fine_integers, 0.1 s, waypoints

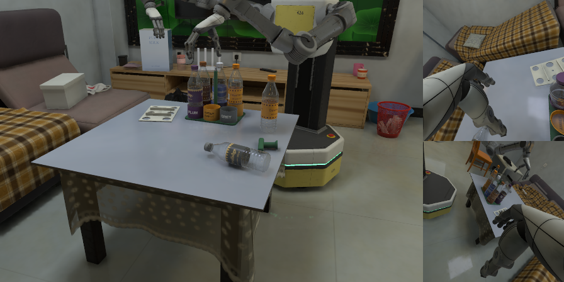R 435 -689 805, -3 0 -100, 39 92 -1, 99, tips 9 -7 133, 25 109 135, 6 109 135, -12 109 131. L 778 -2 811, -1 0 -100, -88 48 1, 97, tips 9 7 133, 24 -104 137, 6 -108 136, -11 -109 131. Base. Camera 1717 896 1022, -67 -62 -40, -68 74 0
43543,-68946,80459,-6159,-30529,67,9928,929,-663,13328,2493,10904,13510,649,10866,13512,-1166,10900,13112,77849,-209,81070,16010,-27002,-109,9683,928,662,13337,2434,-10443,13711,648,-10840,13553,-1132,-10901,13121,0,0,0

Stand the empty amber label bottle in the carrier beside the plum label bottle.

43474,-68897,80581,-6170,-30556,94,10040,943,-659,13331,2495,10881,13504,656,10888,13516,-1162,10919,13109,77745,-170,81172,16010,-27007,-74,9619,967,625,13433,2528,-10917,13590,646,-10859,13552,-1136,-10927,13128,1628,-2410,167
